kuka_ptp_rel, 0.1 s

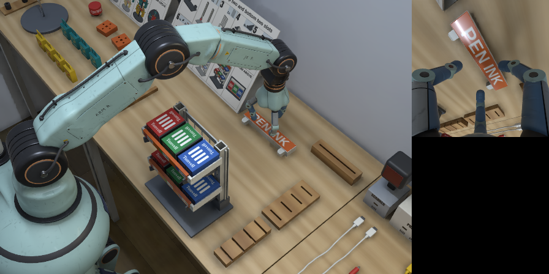R joints 14 49 66 1 60 47, 601 -151 927, -3 0 -100, 48 -87 -1, 70, tips 0 -43 146, 37 21 146, -37 22 146. Torso joints 298. Base. Camera -137 -778 2062, 38 48 -79, 77 -63 -1

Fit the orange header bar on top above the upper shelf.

PTP_REL {A1 0.00, A2 0.76, A3 -0.40, A4 0.16, A5 -0.34, A6 -0.68}
